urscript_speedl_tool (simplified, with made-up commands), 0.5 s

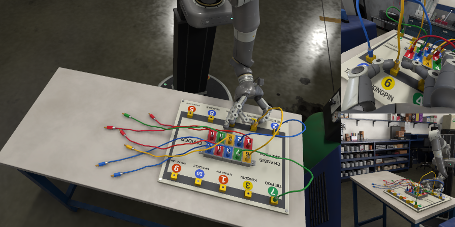R 334 859 540, 11 27 -96, -97 -16 -16, 15, tips 0 -21 159, 30 114 165, 0 17 161, -30 113 166. Base. Camera 919, 0 83 56, 100 0 0

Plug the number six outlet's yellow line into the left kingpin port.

speedl(in_tool([0.022, 0.003, -0.002, 0.00, 0.00, 0.00]), a=5)
rq_move(255)
set_thumb([0.000, 0.015, -0.001])
set_index([0.000, 0.010, -0.008])
set_middle([0.000, -0.018, -0.002])
set_ring([0.000, 0.011, -0.010])
set_base([0.000, 0.000, 0.000])
